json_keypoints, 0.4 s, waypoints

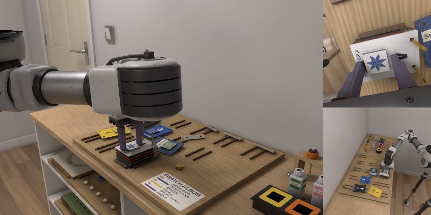R 555 -7 74, 0 0 -100, 100 -1 0, 46. Base. Camera 127 -674 448, 60 73 -32, 77 -64 -2
{"arm": {"points": [554.7, -7.0, 193.6, 521.7, -6.2, 73.6, 587.5, -6.8, 73.5]}, "base": [0.0, 0.0, 0.000]}

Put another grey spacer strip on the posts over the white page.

{"arm": {"points": [579.1, -8.8, 249.6, 546.6, -1.8, 129.6, 610.9, -15.5, 129.5]}, "base": [0.0, -0.2, 0.000]}
